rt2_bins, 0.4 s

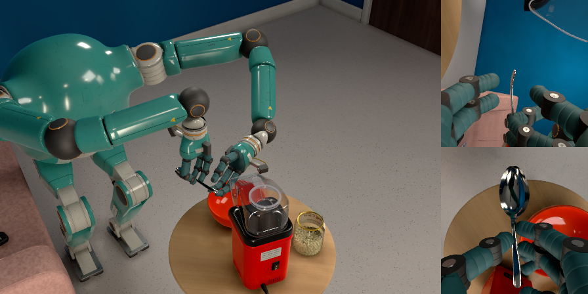R 553 128 176, -5 -1 -100, -32 95 0, 2, tips 0 -10 145, 12 9 147, -12 10 146. L 596 162 165, 33 -94 -10, 12 -6 99, 30, tips 0 24 145, 12 -23 146, -12 -23 146. Camera 1370 -345 1024, -65 44 -62, 57 82 -2

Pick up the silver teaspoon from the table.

0 126 129 131 128 128 130 255 128 128 128 128 128 128 128 128 128 131 121 127 128 128 128 193 128 128 128 128 128 128 128 128 128
